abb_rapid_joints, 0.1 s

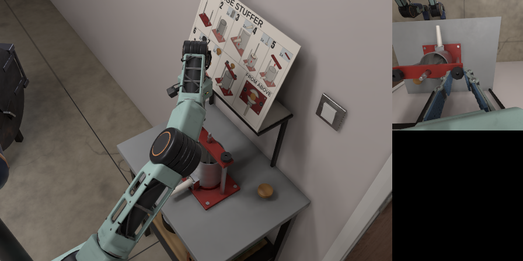R joints -7 54 58 58 -43 87 -140, 556 330 246, 0 0 -100, -23 97 0, 32. Torso joints 325. Base. Camera 62 -400 1224, 37 53 -76, 83 -56 1
MoveAbsJ [-6.6,53.7,58.2,58.2,-43.5,87.1,-140.2], vmax, fine, tool0;
g_MoveTo 32.3;
Set_torso [325.0];
Set_base [0.0,0.0,0.0];

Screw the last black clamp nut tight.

MoveAbsJ [-6.7,53.2,57.5,58.5,-42.7,86.8,-127.9], vmax, fine, tool0;
g_MoveTo 0.1;
Set_torso [324.2];
Set_base [0.0,-0.1,0.0];
